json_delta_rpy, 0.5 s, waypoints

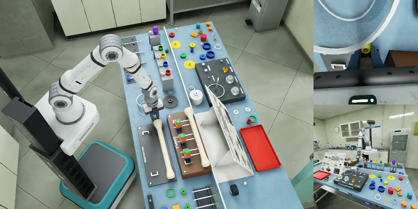R 319 -383 32, -13 -16 -98, 79 -61 0, 22. Base. Camera -402 -901 1466, 47 32 -82, 50 -86 -5

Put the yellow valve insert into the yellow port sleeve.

{"arm": {"position": {"x": 2.2, "y": 1.6, "z": 25.6}, "rotation": {"roll": 0.0, "pitch": 0.0, "yaw": 0.5}, "grip": 0.00}}
